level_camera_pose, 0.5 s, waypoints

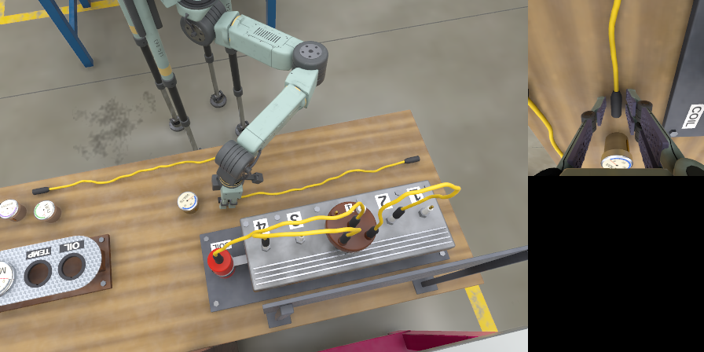R -116 999 349, -17 98 -3, 15 0 -99, 32. Base. Camera 1022, -1 92 38, 100 1 0
R471750337483598497515500401032 B500500500

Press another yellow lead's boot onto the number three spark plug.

R471750337483598497515500401000
